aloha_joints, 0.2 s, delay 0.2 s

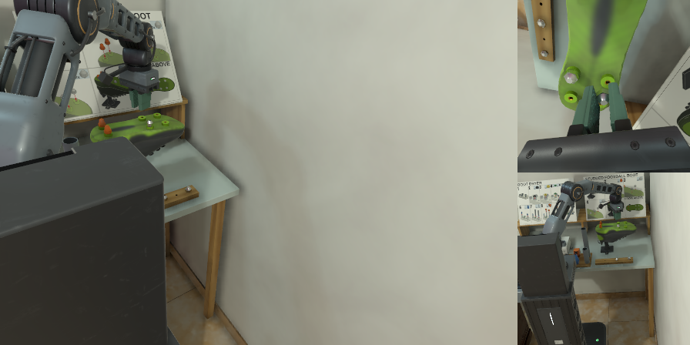R joints 45 37 78 -1 65 -157, 439 -380 246, -1 0 -100, 93 38 -1, 16. Torso joints 555. Base. Camera -442 12 689, 57 -60 -57, -65 -75 14
[0.782, 0.653, 1.359, -0.013, 1.138, -2.736, 0.17, 0.555, 0.000, 0.000, 0.000]

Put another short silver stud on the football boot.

[0.781, 0.685, 1.334, -0.007, 1.130, -2.856, 0.10, 0.555, 0.000, 0.000, 0.000]
